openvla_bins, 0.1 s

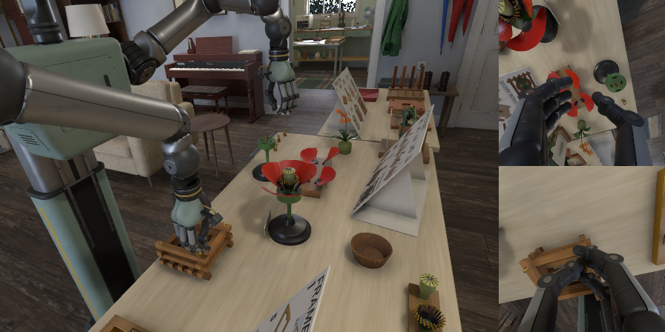R -122 191 708, 7 88 48, -60 42 -68, 0, tips 0 -2 144, 23 -4 143, 0 9 147, -23 -6 143. L 99 -191 936, 7 88 47, -61 -34 72, 30, tips 0 25 145, 23 -23 147, 0 -23 147, -23 -23 147. Base. Camera 607, -7 -88 -48

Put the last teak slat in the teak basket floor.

128 128 127 132 166 150 1 128 128 128 128 128 128 128 128 128 128 128 128 128 128 128 128 128 128 63 128 128 128 128 128 128 128 128 128 128 128 128 128 128 128
